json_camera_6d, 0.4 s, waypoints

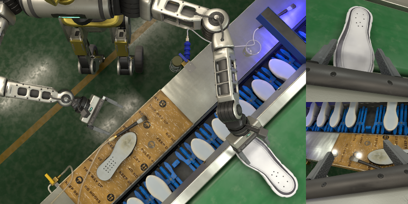R -163 71 1048, 80 42 42, -43 90 -9, 110. L 355 168 877, 58 67 46, -73 68 -6, 86. Camera 1274, 0 -10 -100
{"right": {"position": [-0.163, 0.071, 1.048], "rotation": [0.418, 0.110, -0.902, -0.429, 0.899, -0.089], "gripper": 0.110}, "left": {"position": [0.355, 0.168, 0.877], "rotation": [0.357, 0.298, -0.885, -0.729, 0.681, -0.064], "gripper": 0.086}}

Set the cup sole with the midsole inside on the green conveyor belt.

{"right": {"position": [-0.163, 0.071, 1.047], "rotation": [0.418, 0.111, -0.902, -0.429, 0.899, -0.089], "gripper": 0.110}, "left": {"position": [0.300, 0.116, 0.895], "rotation": [0.357, 0.295, -0.886, -0.729, 0.681, -0.067], "gripper": 0.066}}
